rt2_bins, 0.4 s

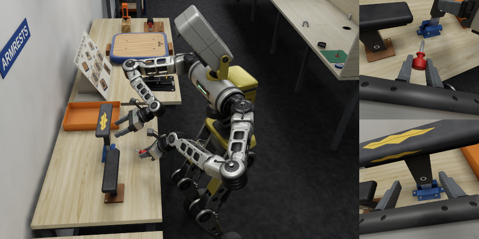R 473 -121 172, 84 -25 -47, -29 -96 -2, 80. L 412 61 154, 48 -57 -66, -77 -64 0, 26. Base. Camera 744 1082 1171, -34 -71 -61, -91 42 2

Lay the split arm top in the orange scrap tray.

0 134 124 115 122 122 119 70 128 128 128 128 128 128 255 128 128 128
